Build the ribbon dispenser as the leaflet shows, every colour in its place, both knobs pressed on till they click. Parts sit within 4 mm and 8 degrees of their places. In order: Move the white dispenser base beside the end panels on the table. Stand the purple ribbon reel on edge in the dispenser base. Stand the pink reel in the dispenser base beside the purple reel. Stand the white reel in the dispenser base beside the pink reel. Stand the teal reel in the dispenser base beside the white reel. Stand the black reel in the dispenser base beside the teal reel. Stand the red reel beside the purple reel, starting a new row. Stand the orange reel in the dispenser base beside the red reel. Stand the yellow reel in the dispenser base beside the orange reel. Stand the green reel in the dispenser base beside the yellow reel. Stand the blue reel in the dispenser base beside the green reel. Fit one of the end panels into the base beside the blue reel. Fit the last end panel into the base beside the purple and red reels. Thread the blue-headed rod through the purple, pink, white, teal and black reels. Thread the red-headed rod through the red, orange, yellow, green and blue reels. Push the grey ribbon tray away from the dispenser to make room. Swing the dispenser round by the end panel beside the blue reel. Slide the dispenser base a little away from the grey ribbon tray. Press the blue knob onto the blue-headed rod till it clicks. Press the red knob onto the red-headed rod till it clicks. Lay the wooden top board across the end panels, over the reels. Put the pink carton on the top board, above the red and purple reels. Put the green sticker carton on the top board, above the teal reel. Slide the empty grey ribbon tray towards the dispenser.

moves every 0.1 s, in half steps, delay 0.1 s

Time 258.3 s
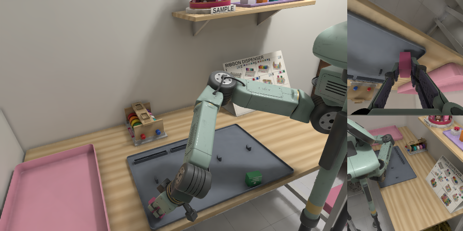C530 R479645370456582536437500422025e535574431

R483456574502508500500
R477462594502510500500
R477468602500510500500
R477470604500510500500
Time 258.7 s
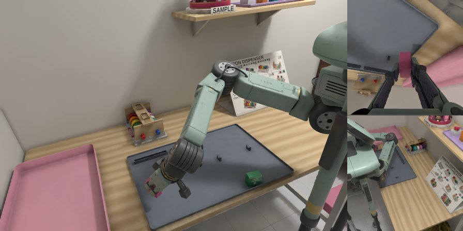C530 R475635384457582538433500426025e539569441

R477472606500510500500
R477472606500510500500
R477474604500510500500
R477474608502512500500e527504550
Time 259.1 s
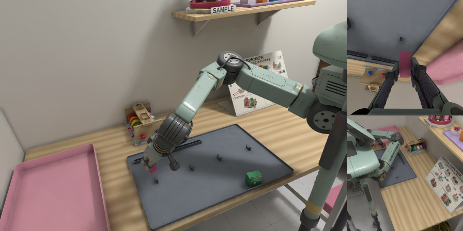C530 R470629406460582541428500431025e546565454

R477476606502512500500e521524550
R475478608502510500500e523524548
R475478606500510500500
R477478608500510502500
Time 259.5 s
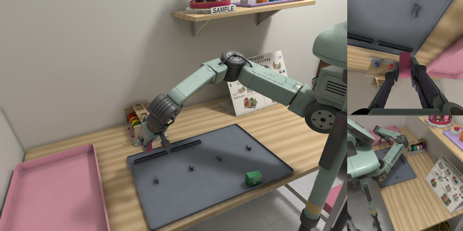C530 R464624431464582545422500437025e553568466

R477478608500510502500
R477480606502510500500
R475478608502512500500
R475480606500510502500
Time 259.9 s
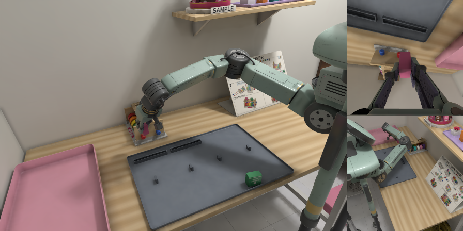C530 R460620451467582547418500443025e556567470

R477482608500510502500
R477486610502510500500
R475488606502510500500
R475492606502510500500
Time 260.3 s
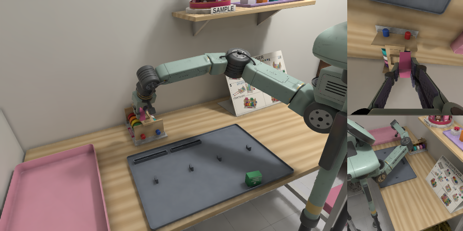C530 R454616474471582549414500449025e558568473

R477494604500510502500
R477496606500510502500
R477500602502510502500
R479506584502508502500
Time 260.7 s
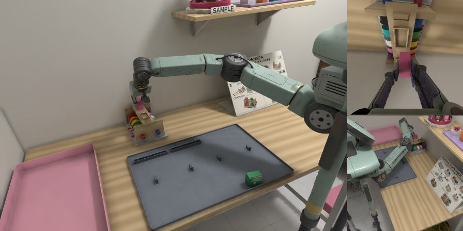C530 R449614496475583551410500456025e554572470

R483516560502506500500
R490518534
R494518514
R498510502
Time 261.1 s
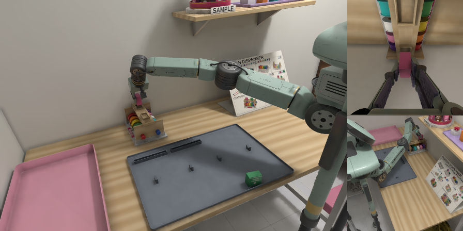C530 R446617510478583552408500460025e548577464

hold
hold
hold
hold
hold
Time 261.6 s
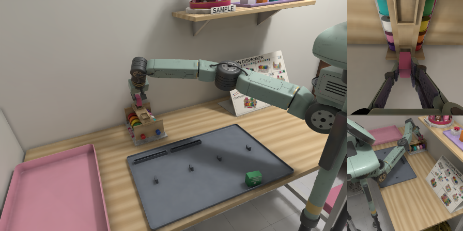C530 R446618511478582553408500460025e549578465

R498500498
hold
R500500498
hold
hold
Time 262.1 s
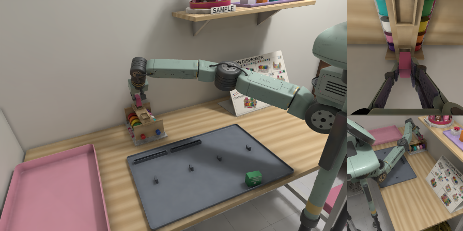C530 R446618510478582552408500460025e548578465

R500504500
R502510500500500502500
R502514500500502502500
R502516500
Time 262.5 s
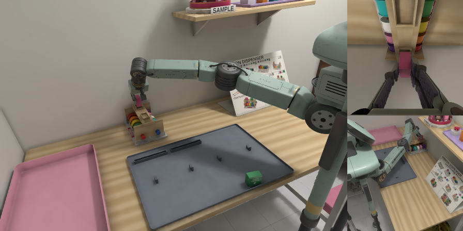C530 R446619510477582553408500460025e549578466

R500516498
R500512500
hold
hold
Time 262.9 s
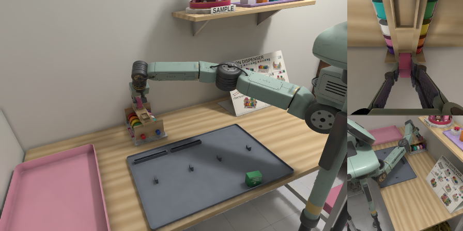C530 R446622510477582553408500461025e549579467

hold
R500502500
R500504500
R500506500
R500504500500500500512
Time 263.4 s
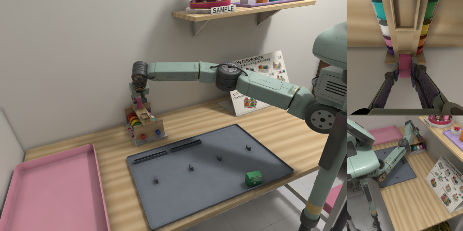C530 R446623510477582553408500461025e549579467

hold
hold
hold
hold
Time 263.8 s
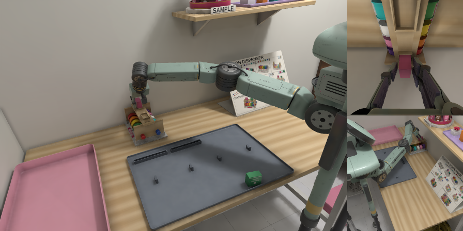C530 R446623510477582553408500461037e549579467

hold
R500486500
R502470498
R508448492500502500500
R518438482498508500508
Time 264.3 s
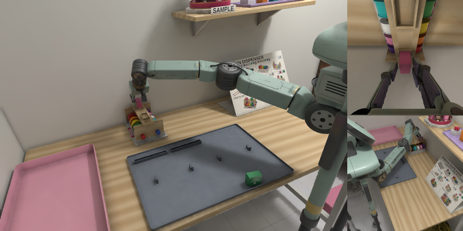C530 R446619510477582553408499461037e549578466

R541452463496518500500
R563478443496528498500
R577498429496534498500
R583508421494538498500e532482528
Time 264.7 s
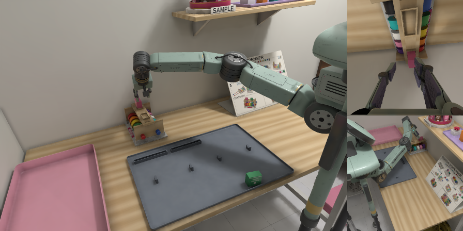C530 R456611501485583554403499475045e554570469

R585514419494538498500e526490524
R585514417492538498500
R585514419492538498500
R587514417492540498500
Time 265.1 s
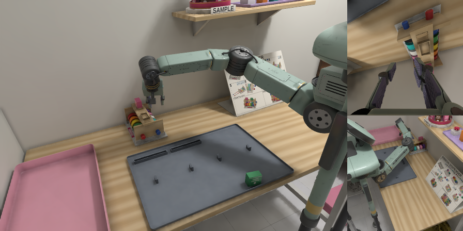C530 R474613484499585552400498501045e561567475

R585514419492540498500
R585516415492540498500e514488506
R585516417492540498500e514478502
R585516417494540498500e516482504
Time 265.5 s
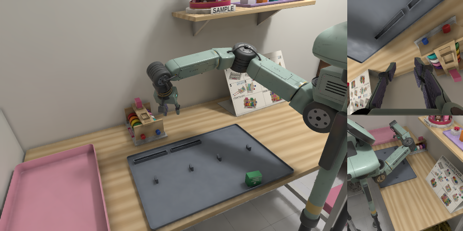C530 R494616465514588546405498532045e566563478

R587518417494540500500
R583520419492538500500
R583520419492538500500
R585522415494538502500
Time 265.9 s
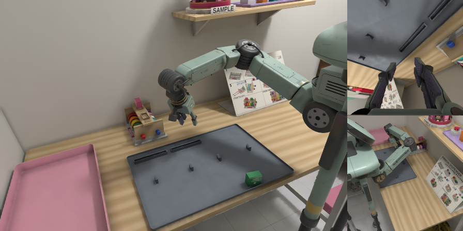C530 R512620448524590537417499556045e569562480

R583522417494538502500
R583524417494540502500
R583524415494540502500
R583526417494538502500
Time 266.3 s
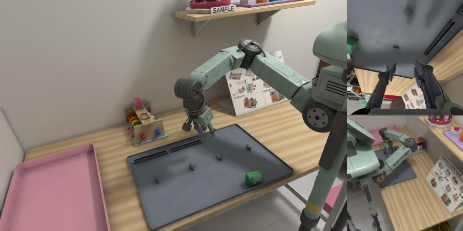C530 R528625433530591529433498574045e571562481

R581526419494538504500e502514508
R581526417494540504500
R581528417494538504500
R581530417496538504500e492510500
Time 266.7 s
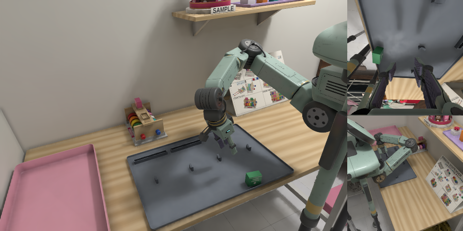C530 R545630417533593518455499589045e571563482

R575532423496536504500e486524502
R567534433496532502500e476546502
R545530455496520500500e480544504
R524524474496510500500e488528502
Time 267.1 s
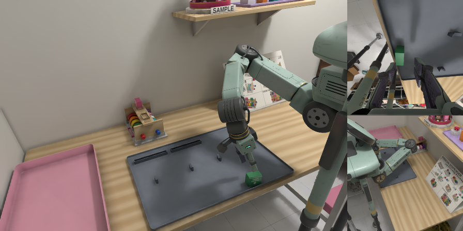C530 R560637402533594509477499597045e568567482

R510514488
R502504496498502500500
hold
hold
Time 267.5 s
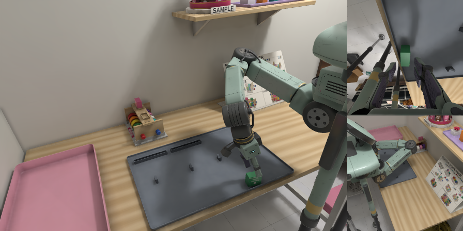C530 R562639400533594507480500598045e567570482

hold
R500508500
R500516500
R498526500
R498532500502502500500
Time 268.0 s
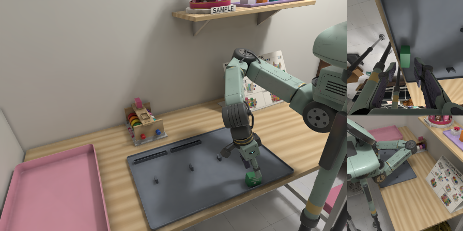C530 R562641400533594506480500598045e566571482

R500534500
R500532500
R500524500
R500514500
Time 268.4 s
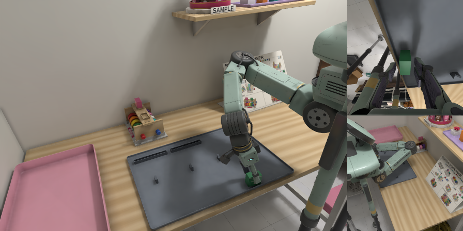C530 R561647400534594507481500598045e564573481

R500506500
hold
hold
R500500500500500500470
hold
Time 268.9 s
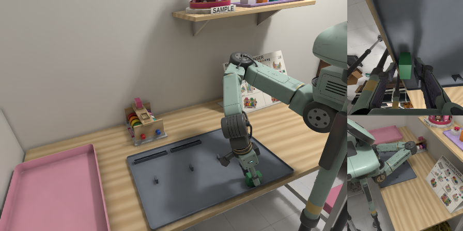C530 R561649400534594507481500598045e564574481

hold
hold
hold
hold
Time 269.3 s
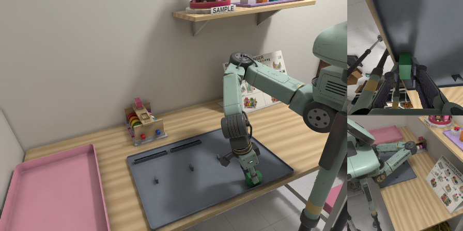C530 R561649400534594507481500598026e564574481

hold
hold
hold
hold
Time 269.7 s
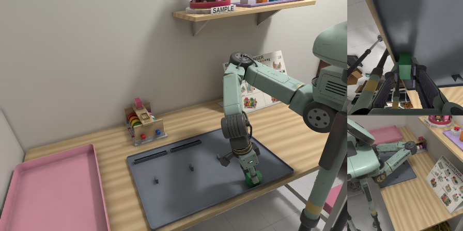C530 R561649400534594507481500598025e564574481

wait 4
R500488502
R500476502500498500500
R494458508500496500500
R482448516500492500500
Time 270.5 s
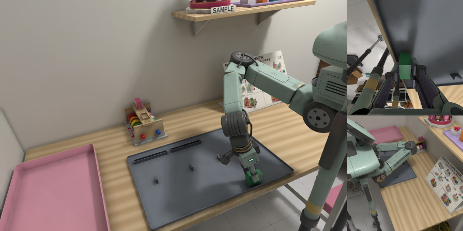C530 R561647400533594507480500598025e565573482

R462448531500482500500
R445456545500472500500
R431462557500466498500
R425468563500462500500
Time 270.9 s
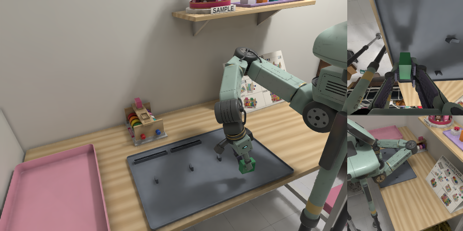C530 R554637406532594510468500595025e568570483

R423472565502460500500
R421472567502460500500e508476498
R419472567502460502500e508470494
R419474567502460502500
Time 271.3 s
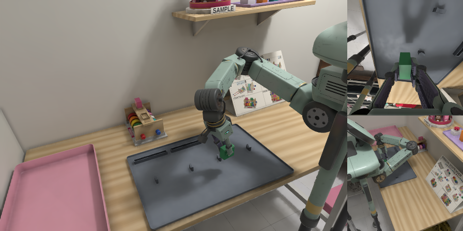C530 R538630419529594518444501583025e570569484

R421476567500460502500
R421478567500462502500e502484494
R419478567502460502500e502468488
R419478567502460502500e498478488
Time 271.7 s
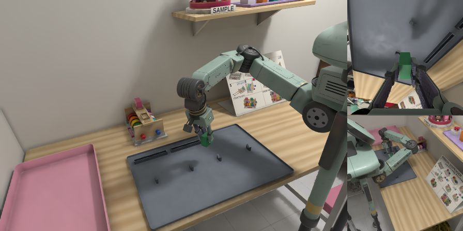C530 R522625433522594525423501564025e570566483

R419480565502460502500
R419482569502460502500
R421482565502460502500
R421484565500460502500
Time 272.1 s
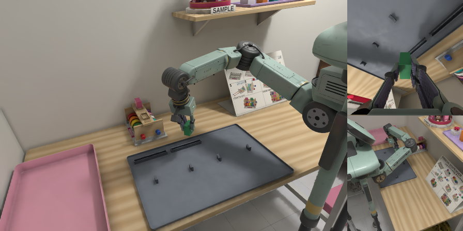C530 R505620447514594531408501540025e569564481

R421486565500460502500
R419488567502460502500
R419488565502460502500
R421488563502462502500
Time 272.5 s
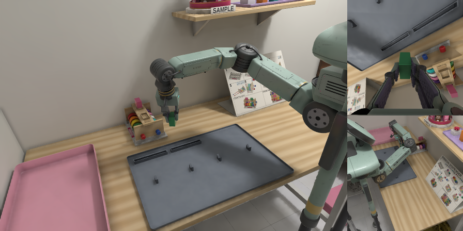C530 R488617461505594533401501513025e566566480

R419490565502460502500
R421492565502460502500
R419494565502460502500
R421496563502462504500
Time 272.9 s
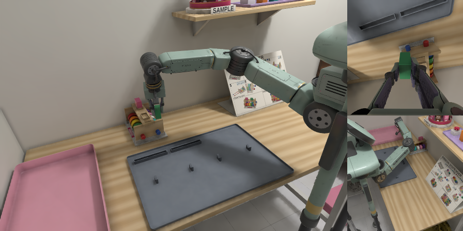C530 R470614476495594533402501481025e559569475

R433506553502468504500
R451516539502476502500
R472520522502486502500
R486518510502492502500
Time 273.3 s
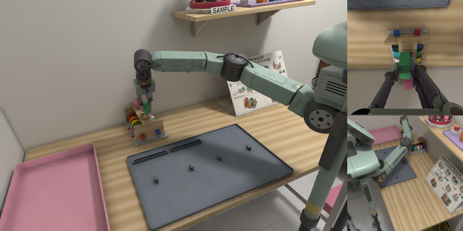C530 R459615485488594531407500463025e555572471

hold
R498504500500500500500
hold
hold
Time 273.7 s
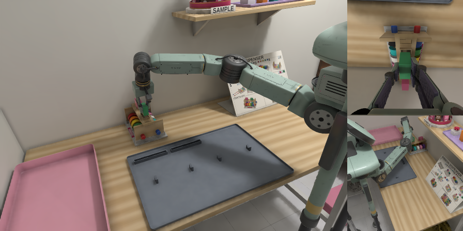C530 R457618486487594531408500460025e554573471

hold
R500504500
R498508500
R498514500498498500500
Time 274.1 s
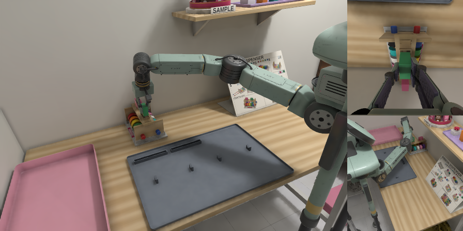C530 R457618486487594531408500461025e554573471

R498518498
R500516500
R500510500
hold
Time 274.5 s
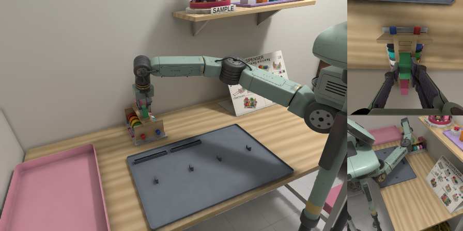C530 R456622486486594530408500460025e554575472

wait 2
R500502500
R500504500
R500506500
R500506500500500500512
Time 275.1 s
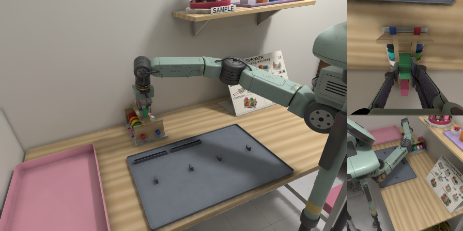C530 R456622486486594530408500460025e554575472

hold
hold
hold
hold
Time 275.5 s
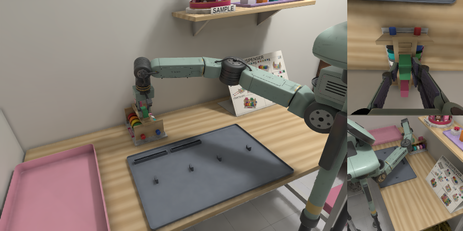C530 R456623486486594530408500460037e554575472

hold
R500488500
R502474498
R506456492500504500500
R512450482498508500463
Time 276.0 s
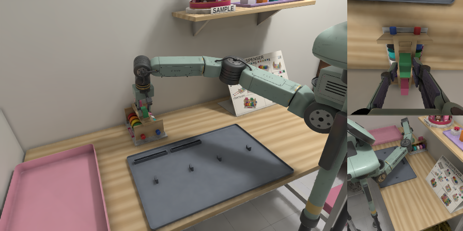C530 R457620486487594530408500460037e554573471

R529460460496516498500
R547480441496524498500
R559500425494532498500
R567514417492536498500
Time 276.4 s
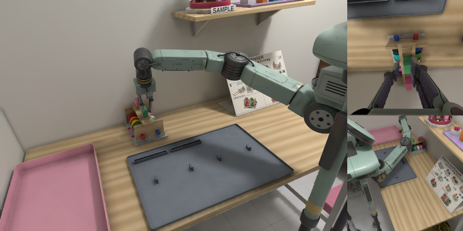C530 R462613478490595530405499470023e557569472

R569520415492536498500
R569522413490536498500
R569522411490538498500
R567522411490538498500
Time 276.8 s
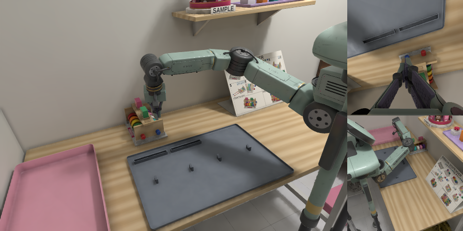C530 R477616461497597526400499495000e562568477

R569524411490538498500
R569524411490538500500e504512510
R569526411492538500500
R567528411492536500500
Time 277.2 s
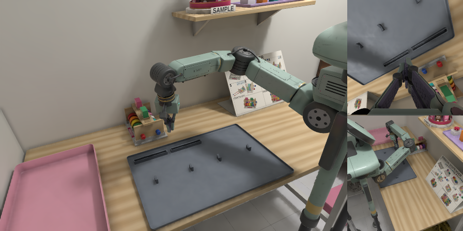C530 R491621442503598520402499522000e564568479

R569528409490536502500
R567528413490536502500
R567530413492538502500
R567532411492538502500
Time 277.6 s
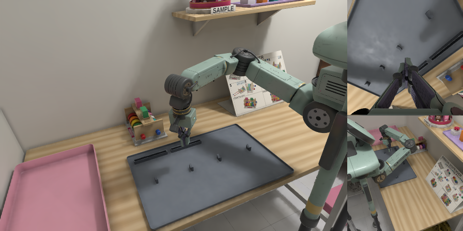C530 R505626424506599514411499546000e565569480

R567532411492536504500
R565534413492536504500
R567536411492536504500
R565536413492536504500
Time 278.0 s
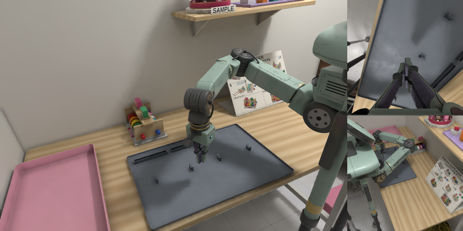C530 R519633406506600508427499568000e563569478

R565536413494536506500
R565538415494536506500
R561540419494534506500e465502462
R553542431496530504500e463508459
